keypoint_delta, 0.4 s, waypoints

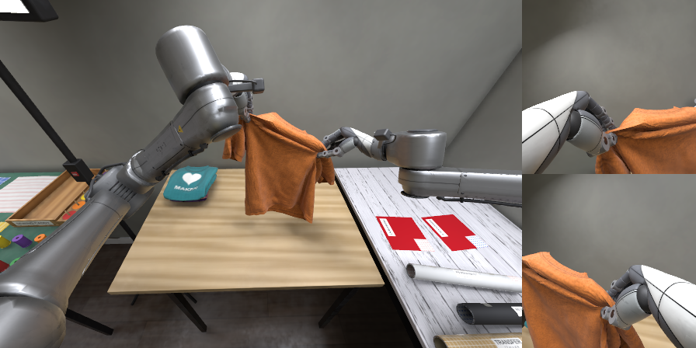R 181 322 476, -72 68 16, 3 -20 98, 0, tips 18 46 133, 25 61 135, 6 59 135, -11 55 131. L -38 202 470, 17 92 36, -7 38 -92, 0, tips 18 -45 133, 24 -60 136, 6 -58 135, -11 -53 132. Base. Camera 675, 0 65 76, 100 0 0

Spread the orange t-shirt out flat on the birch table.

R476551505474468491475470491t502518492i498486495m500494497r500499500 L500500500t502482492i498513495m500505497r500500500 B500500500
